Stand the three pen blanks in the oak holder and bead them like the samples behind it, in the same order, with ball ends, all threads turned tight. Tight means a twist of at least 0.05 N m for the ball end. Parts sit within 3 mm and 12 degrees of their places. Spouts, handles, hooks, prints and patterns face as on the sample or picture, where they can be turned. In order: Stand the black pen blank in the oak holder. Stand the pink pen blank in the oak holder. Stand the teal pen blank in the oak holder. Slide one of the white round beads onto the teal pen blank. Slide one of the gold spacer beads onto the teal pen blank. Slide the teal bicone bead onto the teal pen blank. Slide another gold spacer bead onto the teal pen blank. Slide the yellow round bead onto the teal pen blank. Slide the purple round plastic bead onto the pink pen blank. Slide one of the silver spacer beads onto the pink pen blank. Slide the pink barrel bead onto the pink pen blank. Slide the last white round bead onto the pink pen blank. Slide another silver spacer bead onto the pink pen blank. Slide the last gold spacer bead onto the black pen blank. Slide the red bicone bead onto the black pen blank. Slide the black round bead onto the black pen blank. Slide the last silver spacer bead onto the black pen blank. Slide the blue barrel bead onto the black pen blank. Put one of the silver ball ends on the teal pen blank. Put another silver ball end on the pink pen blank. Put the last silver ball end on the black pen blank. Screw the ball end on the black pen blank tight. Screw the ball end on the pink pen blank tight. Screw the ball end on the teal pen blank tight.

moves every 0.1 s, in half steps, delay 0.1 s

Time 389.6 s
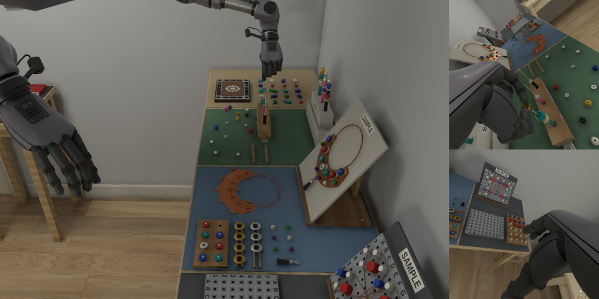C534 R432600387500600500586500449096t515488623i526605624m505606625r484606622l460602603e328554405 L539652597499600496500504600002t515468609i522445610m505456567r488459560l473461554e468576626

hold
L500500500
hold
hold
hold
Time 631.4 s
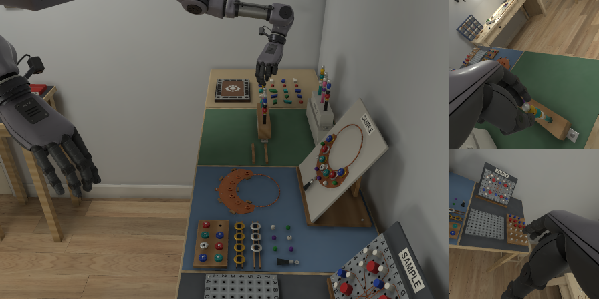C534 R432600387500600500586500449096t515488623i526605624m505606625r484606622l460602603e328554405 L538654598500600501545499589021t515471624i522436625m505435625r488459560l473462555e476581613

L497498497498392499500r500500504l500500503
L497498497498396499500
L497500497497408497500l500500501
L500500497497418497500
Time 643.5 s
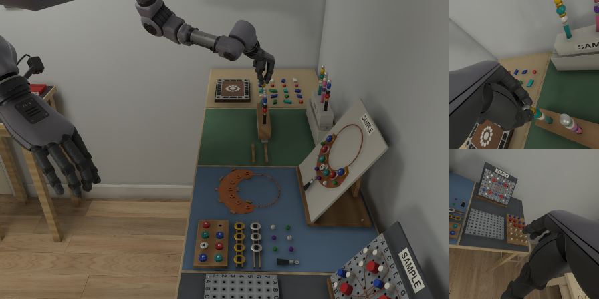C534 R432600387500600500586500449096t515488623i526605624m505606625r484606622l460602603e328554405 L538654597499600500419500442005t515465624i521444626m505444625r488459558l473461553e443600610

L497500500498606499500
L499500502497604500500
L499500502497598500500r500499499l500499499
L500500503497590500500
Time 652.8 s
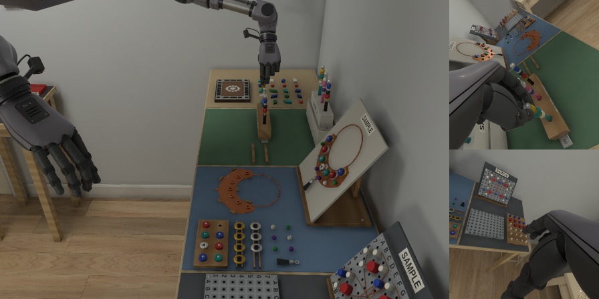C534 R432600387500600500586500449096t515488623i526605624m505606625r484606622l460602603e328554405 L538654598501600501503499600004t515463624i521441626m505447623r488457556l472461551e466577627

L500498497499600504500i499510496m500502500l500499499
L498498496502586504500
L497498497502556504500
L498498499502524504500
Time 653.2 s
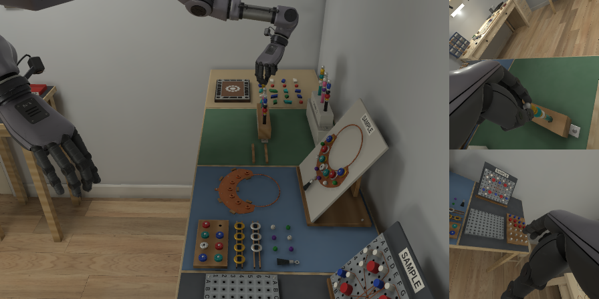C534 R432600387500600500586500449096t515488623i526605624m505606625r484606622l460602603e328554405 L538654598501600499572500570004t515463624i522441625m505447624r488457556l472460551e482582605

hold
hold
L499500502500498500500t500490497i499510497m500501499
Lt500495499i500504499m500501500
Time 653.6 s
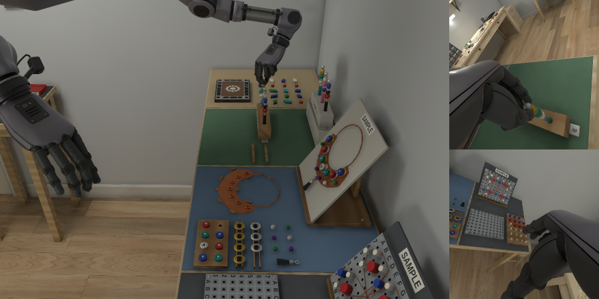C534 R432600387500600500586500449096t515488623i526605624m505606625r484606622l460602603e328554405 L538654598500600500575500566004t515463624i522441625m505447624r488457556l472460550e485581600

L499500502500496500500t500501500i500499500m500499500
hold
L500500500500498500500m500499500
L500500500500494500500t500501500i500499500m500498500
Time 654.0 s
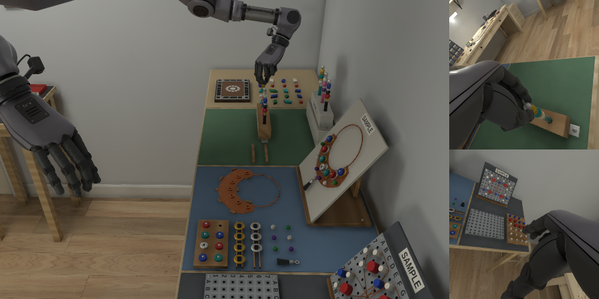C534 R432600387500600500586500449096t515488623i526605624m505606625r484606622l460602603e328554405 L538654598500600499574500567007t515465624i522439626m505447624r488457556l472460550e484581601

L499500502500472500500t500502500i500498500m500497500
L499500502500446500500t500506500i501495500m500492501r500501501l500501501
L499500502500424500500m500490501r500501505l500501504
L498500499500406500500t500503500i500498500r500503506l500501504
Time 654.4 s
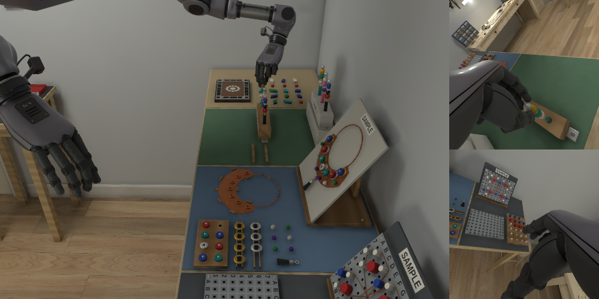C534 R432600387500600500586500449096t515488623i526605624m505606625r484606622l460602603e328554405 L538654598500600500558500581012t515467624i522437626m505443624r488457556l472460551e480582608

L497500500498398499500t500501500r500502507l500501505
L497500497498396499500r500501505l500501504
L497500497498400499500l500501504
L497500497497406497500r500500502l500501503
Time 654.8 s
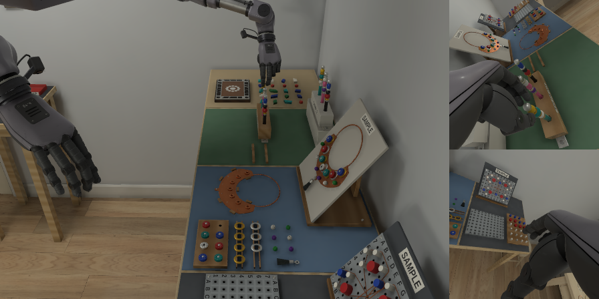C534 R432600387500600501586500449096t515488623i526605624m505606625r484606622l460602603e328554405 L538654598500600502490498599021t515471624i522435626m505435625r489460564l473461556e464575630

L500500497497416497500
L501500496497426497500
L500500494498430499500
L498498496498434499500
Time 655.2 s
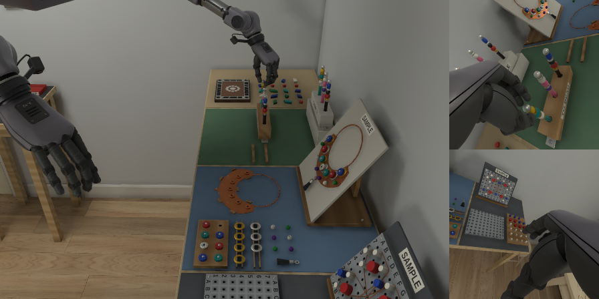C534 R432600387500600500586500449096t515488623i526605624m505606625r484606622l460602603e328554405 L538654598499600501428499569021t515471624i522435626m505435625r489460566l473462559e454569639

L501498496500430497500
L501500496500424497500
L501502496500416497500
L501502498501406498500
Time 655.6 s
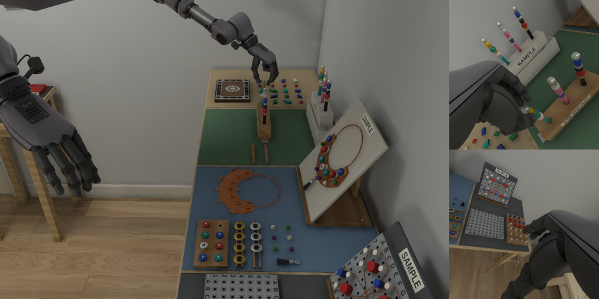C534 R432600387500600500586500449096t515488623i526605624m505606625r484606622l460602603e328554405 L537654597499600500402499521021t515471624i522435626m505435625r489460566l473462559e444578636

L501500498501408498500
L501500498501416498500
L501500498501444498500
L501500498503476500500
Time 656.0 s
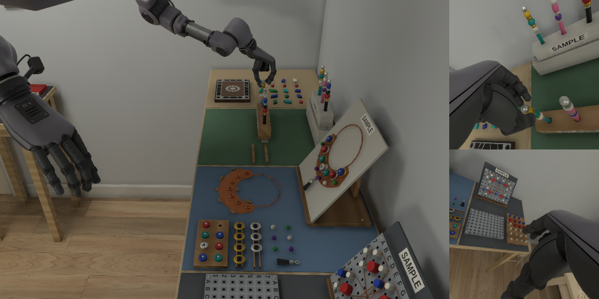C534 R432600387500600500586500449096t515488623i526605624m505606625r484606622l460602603e328554405 L538654597500600499409500459021t515471624i522435626m505435625r489460566l473462559e440593622

hold
hold
L500500500500500500500t500501500i500501499
L497500503t500497500i500505499m500503500
L495500506t500496500i500505500m500504500
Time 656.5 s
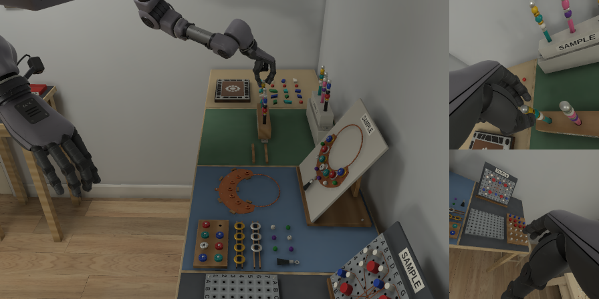C534 R432600387500600500586500449096t515488623i526605624m505606625r484606622l460602603e328554405 L538654597500600500411500455021t515471624i522435626m505435625r489460566l473462559e440596618

Lm500504500
Lt500497500i500504500m500504500
Lt500497500i500505500m500504500
Lt500497500i500505500m500504500
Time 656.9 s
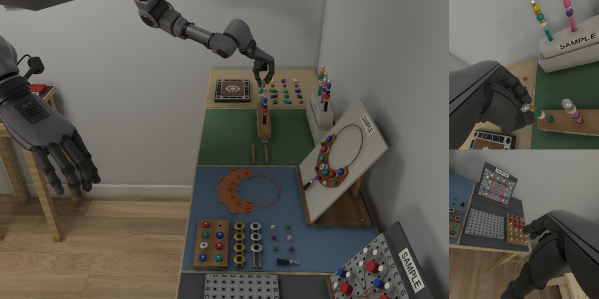C534 R432600387500600500586500449096t515488623i526605624m505606625r484606622l460602603e328554405 L537654598500600500411500455012t515467624i522440625m505440625r489460566l473462559e440595619

Lt500501500i500500499m500505500
L500500500500504500500i500499499m500505500
L501500498500532500500m500505500
L501500498500562500500t500495499i500503500m500501499
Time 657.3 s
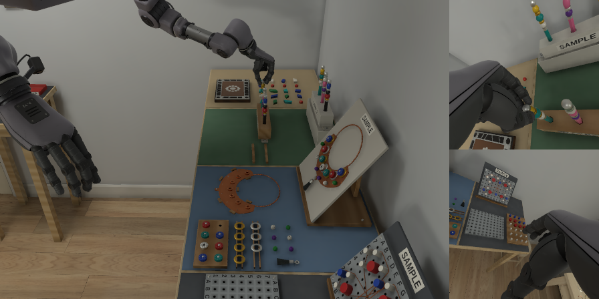C534 R432600387500600500586500449096t515488623i526605624m505606625r484606622l460602603e328554405 L537654598500600500410500456009t515468624i521442625m505445625r489460566l473462559e440595619

L500500500500586500500t501487497i499506499m500502498r500500498l500500498
L500500497499596502500t502482494i499510497m500505496r500500497
L500498497498576499500t502482494i499511496m500507496l500500497
L500498497498550499500t501483494i499513495m500508496r500500497
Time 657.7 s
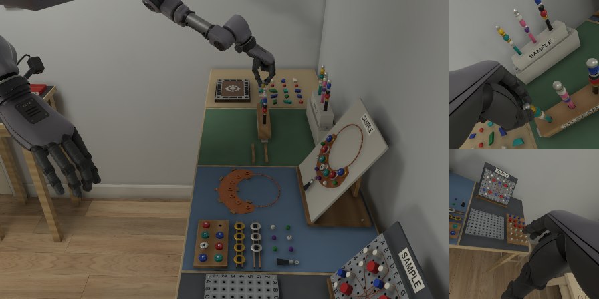C534 R432600387500600501586500449096t515488623i526605624m505606625r484606622l460602603e328554405 L537654597500600501400500504006t516465624i521442626m505446625r489460565l473462558e442583633

L498498499499538502500r500500497l500500498
L500498500499538502500m500506497l500500498
L500498500500536500500i499514495m500504498r500500497l500500498
L500498500500536500500
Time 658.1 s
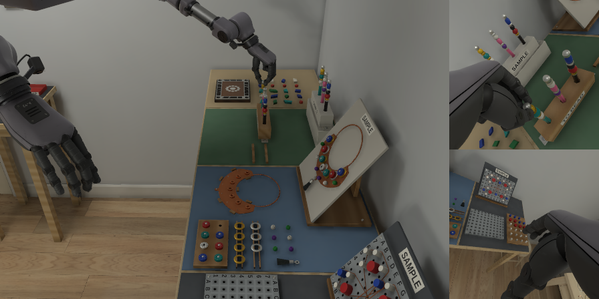C534 R432600387500600500586500449096t515488623i526605624m505606625r484606622l460602603e328554405 L537654597500600500411500545002t516463624i521442626m505450623r489460561l473462555e446575638

L499498502500538500500m500502499r500499497l500499498
L499498502500536500500
L500498500500536500500
L502500501499536502500r500499499l500499498
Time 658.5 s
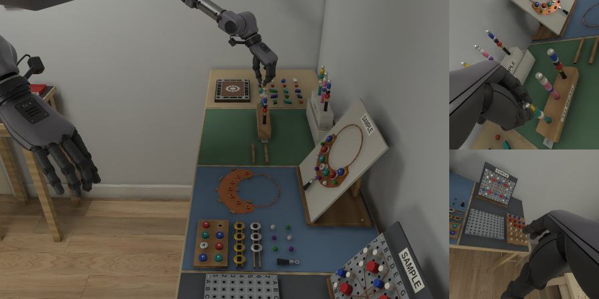C534 R432600387500600500586500449096t515488623i526605624m505606625r484606622l460602603e328554405 L537654597500600500426500568002t515463624i521442626m505449623r488459558l473462553e451570640

L500500503499538502500
L499498502500538500500
L498498499500536500500m500502499r500499499l500499499
L500500500502536501500
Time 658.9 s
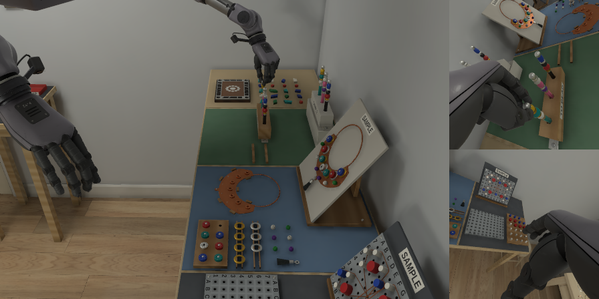C534 R432600387500600500586500449096t515488623i526605624m505606625r484606622l460602603e328554405 L537654598500600500448500585002t515463624i521442626m505449623r488458557l472461551e457569639

L502500501502536501500
L499500502500536500500
L499500502500538500500
L499500502500536500500i499515494m500501500
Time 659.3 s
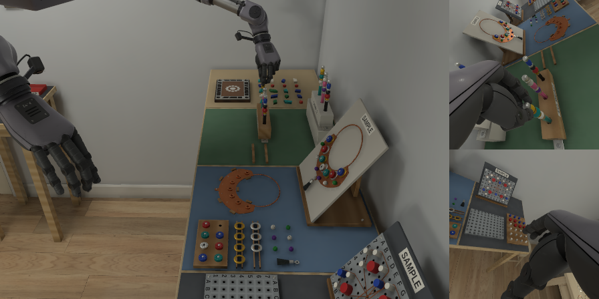C534 R432600387500600500586500449096t515488623i526605624m505606625r484606622l460602603e328554405 L537654598500600500473500596002t515463624i521442626m505449623r488457556l472460550e461572634

L502500501500536500500
L500500503502538501500
L499500502502536501500
L500500500502536501500
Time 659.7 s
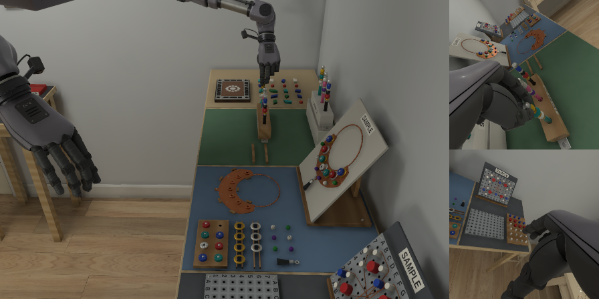C534 R432600387500600500586500449096t515488623i526605624m505606625r484606622l460602603e328554405 L537654598501600500500500600002t516463624i521441626m505450624r488457556l472460550e466576628

L500500500502532501500
L500500500500526500500
L499498502500514500500i499516493m500499501
hold
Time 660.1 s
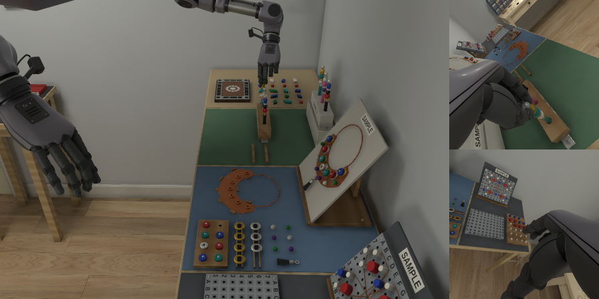C534 R432600387500600500586500449096t515488623i526605624m505606625r484606622l460602603e328554405 L537654598500600500524500597001t516462623i521441626m505451623r488457556l472460550e471579621

hold
hold
L502500501t500492497i499509497
L503500500t500499500i500500501m500500499
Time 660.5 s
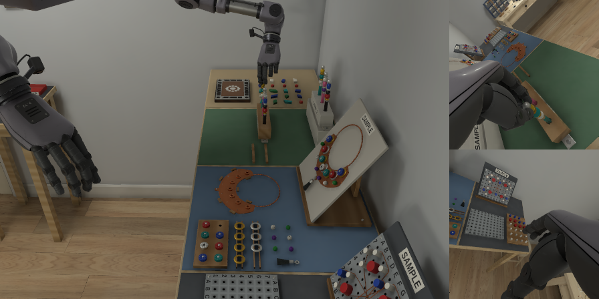C534 R432600387500600500586500449096t515488623i526605624m505606625r484606622l460602603e328554405 L537654598500600500525500597001t516462624i521441626m505451623r488457556l472460550e471579620

L503500500500498500500t500501500i500499500m500499500
L500500500500496500500t500501500
Lt500501500i500500499m500498501
L500500500500494500500t500501500i500500499m500497501
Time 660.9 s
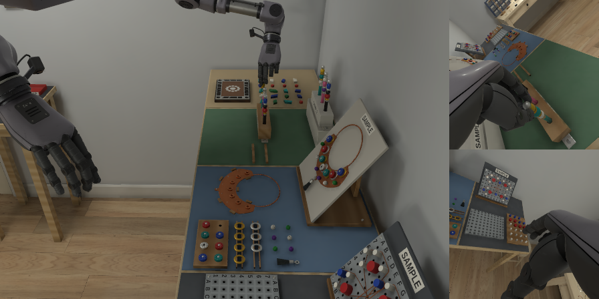C534 R432600387500600500586500449096t515488623i526605624m505606625r484606622l460602603e328554405 L538654598500600500523500597005t516464624i522439626m505450623r488457556l472460550e471579620

L501500498500474500500t500505500i500496500m500493501
L500500500500450500500t500507500i501494499m500485501r500502505l500501504
L497500500500428500500i500495500m500488501r500501505l501502506
L497500500500412500500i500499500r500501505l501502506
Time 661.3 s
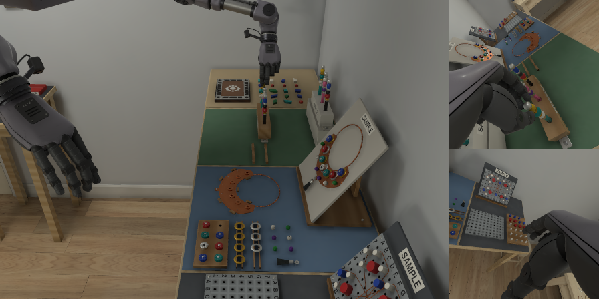C534 R432600387500600500586500449096t515488623i526605624m505606625r484606622l460602603e328554405 L538654598500600500498500600018t516470624i522435625m505440624r488459558l472461552e467577626

L498500499500412500500t499500500r500501506l500501505
L500500497498420499500
L500500494497434497500l500500502
L498498496497450497500
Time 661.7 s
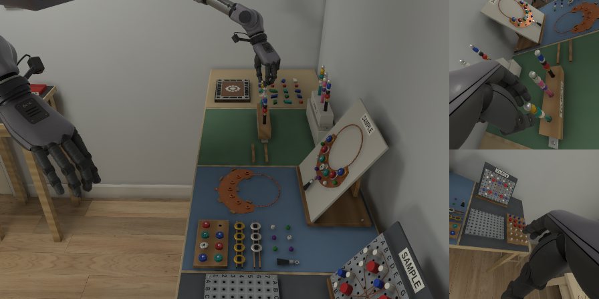C534 R432600387500600500586500449096t515488623i526605624m505606625r484606622l460602603e328554405 L538654598499600501440499580021t515471624i522435626m505435625r489460565l473462559e457569638

L500498497500472497500r500500501
hold
hold
hold
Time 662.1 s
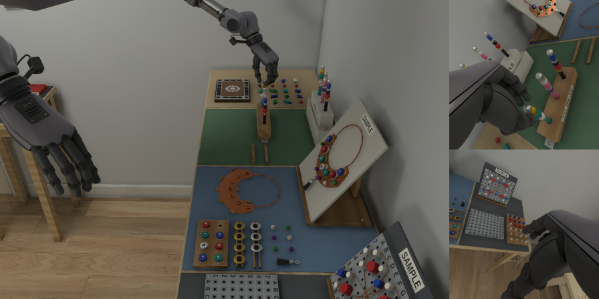C534 R432600387500600500586500449096t515488623i526605624m505606625r484606622l460602603e328554405 L538654597500600500427500568021t515471624i522435626m505435625r489460566l473462559e452570640

L497502500t500498501i500504500m500502501
L494500500t500496501i499506500m500504501
L494500500t500496500i499506500m500505500
Lt500494500i499506500m500506500
Lt500494500i499506500m500506500
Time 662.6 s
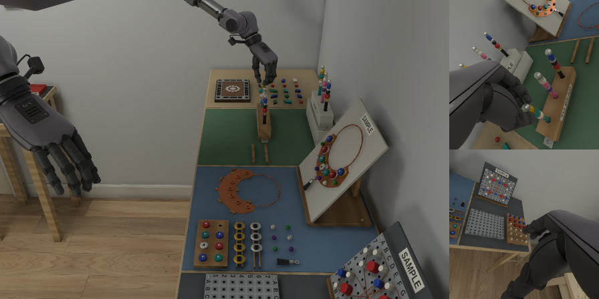C534 R432600387500600500586500449096t515488623i526605624m505606625r484606622l460602603e328554405 L537654598500600500427500568013t515468625i522440626m505439626r489460566l473462559e452569640

Li499507500m500505500
Lt501498499i500503499m500501499
L500500500500502500500t501491497i500505498m500503498r500500499
L502500501500510500500t502484494i499507496m500506496r500500497l500500497
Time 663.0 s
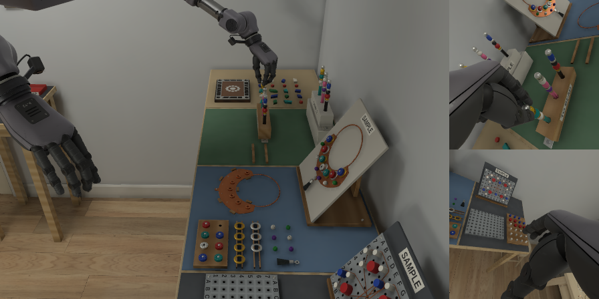C534 R432600387500600500586500449096t515488623i526605624m505606625r484606622l460602603e328554405 L537654598500600500427500568007t514466625i521444627m505443626r489460566l473462559e452569640

L503500500500520500500t502481493i499510496m500508496
L503500500500526500500r500500497
L502500501500532500500m500509496r500500497l500500498
L502498501502534501500l500500498
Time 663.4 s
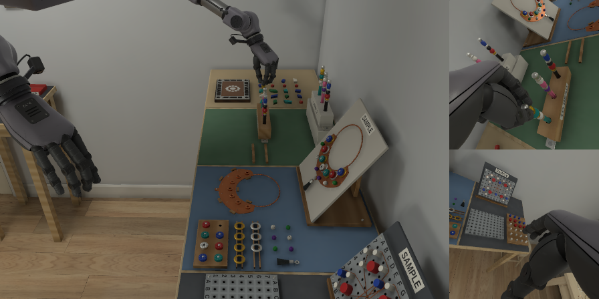C534 R432600387500600500586500449096t515488623i526605624m505606625r484606622l460602603e328554405 L537654597500600500436500577005t515463624i521444625m505443625r489460563l473462556e454569640

L502498501500534503500r500500497l500500498
L500500500499534502500
L500498500500534500500t501484494r500499497l500499498
L500498500500534500500
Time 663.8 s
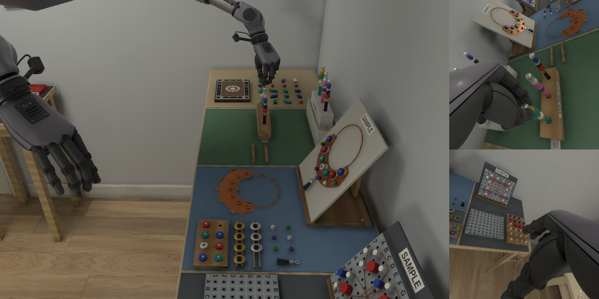C534 R432600387500600500586500449096t515488623i526605624m505606625r484606622l460602603e328554405 L537654598500600500458500591005t515463624i521444626m505443625r489460560l473462554e459570637

L500500500500534500500t500486495i499509496m500506497r500499498l500499498
L499500502500534500500t499489496i499508497m500505498r500499498l500499498
L499498502502534501500m500504498
L499498502502534501500t498488496m500505498r500499499l500499499
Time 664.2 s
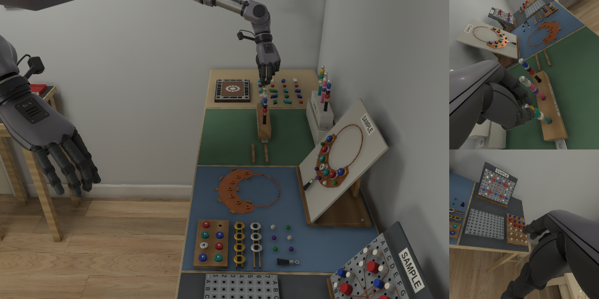C534 R432600387500600500586500449096t515488623i526605624m505606625r484606622l460602603e328554405 L537654598501600499482501598005t516463624i521443626m505444625r488459557l473461552e463573632

L500500500500534500500t498489496r500499499
L502500501500536500500
L502498501502534501500t498487496m500506497
L502498501502528501500t498486495i499508497m500507496
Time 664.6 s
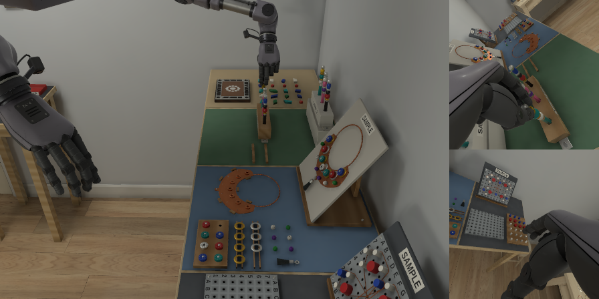C534 R432600387500600500586500449096t515488623i526605624m505606625r484606622l460602603e328554405 L537654598501600499509501600004t516463624i521444625m505443625r488457555l472460551e468577625

L502500501500524500500t498484494m500509496
L502498501500514500500m500510495
L500498500
Lm500511495
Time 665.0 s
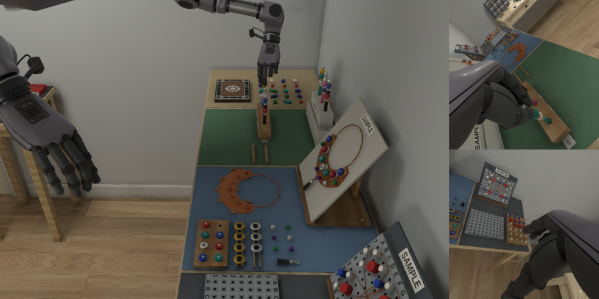C534 R432600387500600500586500449096t515488623i526605624m505606625r484606622l460602603e328554405 L537654598500600499525501597003t516462624i521446625m505442626r488457555l472460551e471579620

hold
hold
hold
L502498501
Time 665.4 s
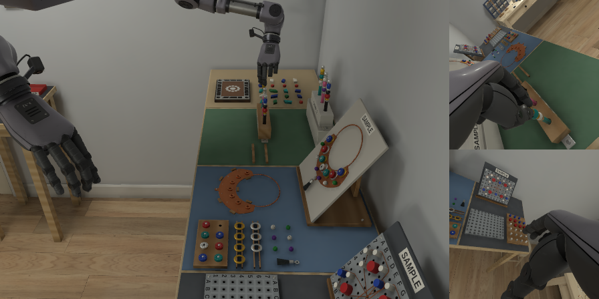C534 R432600387500600500586500449096t515488623i526605624m505606625r484606622l460602603e328554405 L537654598500600500525500597003t516462624i521447625m505442626r488457555l472460551e471579620

hold
Lt497486494i500505498
L502496501
hold
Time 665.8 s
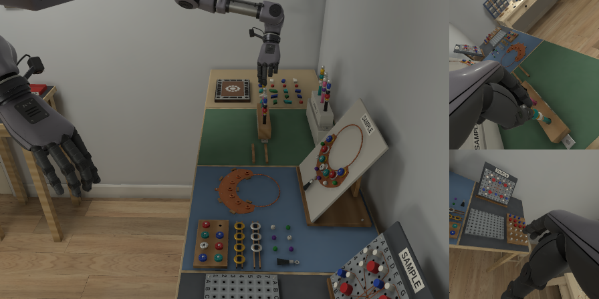C534 R432600387500600500586500449096t515488623i526605624m505606625r484606622l460602603e328554405 L537654598500600500525500597003t515462624i521447625m505442626r488457555l472460551e471579620

hold
hold
L500500500500488500500t500487496i500502500m500510495
L500500500500474500500t500490497i500500501m500509496
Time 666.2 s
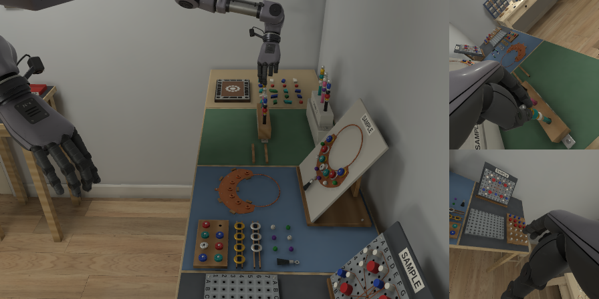C534 R432600387500600500586500449096t515488623i526605624m505606625r484606622l460602603e328554405 L537654598500600499524500597003t513463623i521448624m505442626r488457555l472460551e471579621

L497500500500468500500t499492498i500499501m500508497
L497500500500470500500t499493498i500498500m500507497
L497500500500482500500t500494498r500500501
L499500502t500495499m500507497l500500501
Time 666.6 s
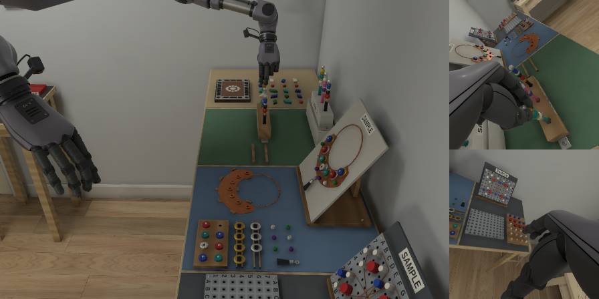C534 R432600387500600500586500449096t515488623i526605624m505606625r484606622l460602603e328554405 L537654598500600500503500600005t513464624i521447625m505441626r488457555l472460551e467577627

Lt501495499m500506497r500501502
L499500502500500500500r500501502l500501502
Lt501496499m500505498r500501502l500501502
Lr500501502l500501502
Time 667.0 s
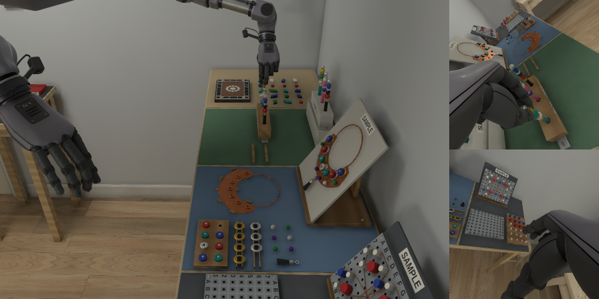C534 R432600387500600500586500449096t515488623i526605624m505606625r484606622l460602603e328554405 L537654598500600500502500600006t514465625i521445625m505442626r488458558l472461552e466576628

Lr500500502
Lr500500502l500500501
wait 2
L500500497
hold
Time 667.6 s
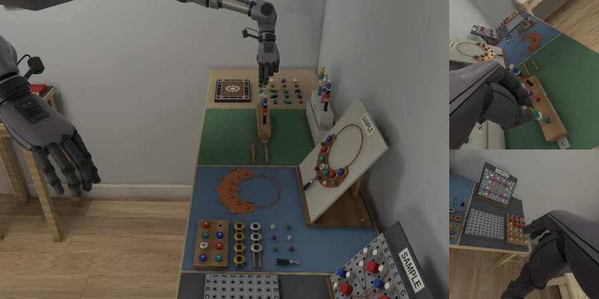C534 R432600387500600500586500449096t515488623i526605624m505606625r484606622l460602603e328554405 L537654598500600500502500600006t514465625i521445625m505442626r488459560l473461554e466576628

L500500500
hold
Lt500498499m500502499
L500500500t499500500m500501500
